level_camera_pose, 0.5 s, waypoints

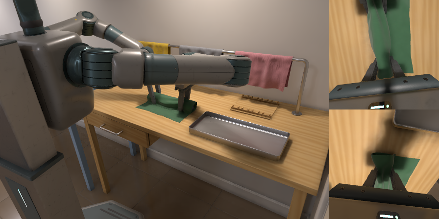R 50 600 1114, -14 98 10, -59 0 -80, 42. L -90 601 1219, 14 98 -11, -60 -1 -80, 42. Base. Camera 1419, -4 48 88, 100 8 0
R512650528486598510441500420042 L477650555514598489440499420042 B500500500

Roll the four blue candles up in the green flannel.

R513650529486598510441500420047 L478650555514598490441500420047
